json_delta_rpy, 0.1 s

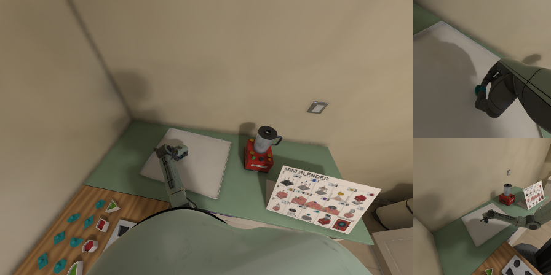R 664 -134 46, 0 0 -100, 52 -85 0, 2, tips 22 40 128, 25 69 131, 8 54 76, -14 51 67. Base. Head -29 49. Camera 99 -37 893, 57 -31 -76, -48 -88 0

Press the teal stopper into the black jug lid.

{"arm": {"position": {"x": -6.5, "y": -13.4, "z": 8.8}, "grip": 0.00}}
